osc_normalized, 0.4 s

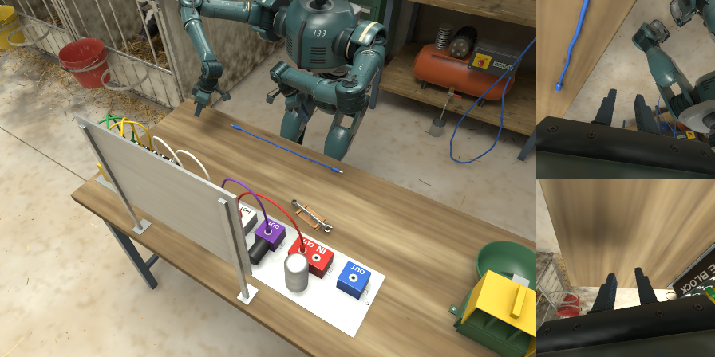R 469 -265 917, 22 -36 -91, 86 51 0, 30. L 261 102 918, -21 37 -91, -87 -50 0, 30. Base. Camera 1197 743 1889, -48 -44 -76, -62 78 -6

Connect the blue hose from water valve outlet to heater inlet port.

[0.000, 0.000, 0.000, 0.000, 0.000, 0.000, 0.45, 0.000, 0.000, 0.000, 0.000, 0.000, 0.000, 0.45, 0.023, 0.360, -0.124]
